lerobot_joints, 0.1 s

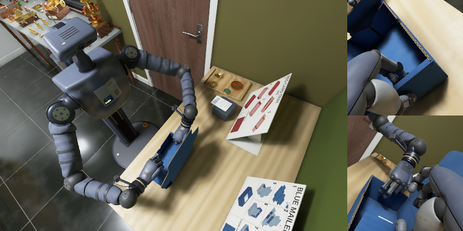R joints 37 36 -32 87 117 -75 -70, 499 -103 138, -6 60 -80, -3 80 60, 30, tips 16 16 107, 16 78 107, 6 44 74, -10 40 66, -21 39 60. L joints 54 38 -65 96 86 -68 -44, 489 89 43, 0 4 -100, 2 100 4, 3, tips 16 -35 124, 24 -54 124, 6 -53 123, -10 -43 56, -22 -42 51. Torso joints 661. Base. Camera 778 -205 969, -39 37 -84, 79 60 -9
{"right_j1.pos": 36.7, "right_j2.pos": 36.4, "right_j3.pos": -31.8, "right_j4.pos": 87.2, "right_j5.pos": 116.9, "right_j6.pos": -75.4, "right_j7.pos": -69.6, "right_grip.pos": 31, "right_thumb_x.pos": 15.5, "right_thumb_y.pos": 15.8, "right_thumb_z.pos": 106.9, "right_index_x.pos": 16.3, "right_index_y.pos": 77.8, "right_index_z.pos": 107.5, "right_middle_x.pos": 6.3, "right_middle_y.pos": 43.7, "right_middle_z.pos": 74.3, "right_ring_x.pos": -9.8, "right_ring_y.pos": 40.0, "right_ring_z.pos": 66.0, "right_little_x.pos": -21.3, "right_little_y.pos": 39.0, "right_little_z.pos": 59.9, "left_j1.pos": 54.3, "left_j2.pos": 38.0, "left_j3.pos": -64.8, "left_j4.pos": 95.7, "left_j5.pos": 86.5, "left_j6.pos": -67.5, "left_j7.pos": -44.5, "left_grip.pos": 3, "left_thumb_x.pos": 16.2, "left_thumb_y.pos": -35.4, "left_thumb_z.pos": 124.0, "left_index_x.pos": 23.9, "left_index_y.pos": -54.4, "left_index_z.pos": 123.8, "left_middle_x.pos": 5.5, "left_middle_y.pos": -53.0, "left_middle_z.pos": 122.6, "left_ring_x.pos": -9.8, "left_ring_y.pos": -43.1, "left_ring_z.pos": 55.8, "left_little_x.pos": -21.7, "left_little_y.pos": -41.8, "left_little_z.pos": 51.4, "t1.pos": 661.1, "forward.pos": 0.0, "left.pos": 0.0, "turn_left.pos": 0.0}

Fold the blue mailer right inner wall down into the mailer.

{"right_j1.pos": 36.6, "right_j2.pos": 37.3, "right_j3.pos": -30.9, "right_j4.pos": 85.3, "right_j5.pos": 117.9, "right_j6.pos": -77.7, "right_j7.pos": -71.8, "right_grip.pos": 31, "right_thumb_x.pos": 15.3, "right_thumb_y.pos": 15.3, "right_thumb_z.pos": 106.3, "right_index_x.pos": 16.3, "right_index_y.pos": 77.8, "right_index_z.pos": 107.4, "right_middle_x.pos": 6.4, "right_middle_y.pos": 43.6, "right_middle_z.pos": 74.5, "right_ring_x.pos": -9.9, "right_ring_y.pos": 40.1, "right_ring_z.pos": 65.8, "right_little_x.pos": -21.1, "right_little_y.pos": 39.0, "right_little_z.pos": 60.0, "left_j1.pos": 53.9, "left_j2.pos": 37.6, "left_j3.pos": -65.1, "left_j4.pos": 95.1, "left_j5.pos": 86.4, "left_j6.pos": -67.3, "left_j7.pos": -45.0, "left_grip.pos": 0, "left_thumb_x.pos": 14.9, "left_thumb_y.pos": -66.6, "left_thumb_z.pos": 109.8, "left_index_x.pos": 20.9, "left_index_y.pos": -41.4, "left_index_z.pos": 116.8, "left_middle_x.pos": 5.4, "left_middle_y.pos": -45.5, "left_middle_z.pos": 118.5, "left_ring_x.pos": -10.0, "left_ring_y.pos": -43.1, "left_ring_z.pos": 55.9, "left_little_x.pos": -21.2, "left_little_y.pos": -41.8, "left_little_z.pos": 51.3, "t1.pos": 660.6, "forward.pos": 0.0, "left.pos": 0.0, "turn_left.pos": 0.0}
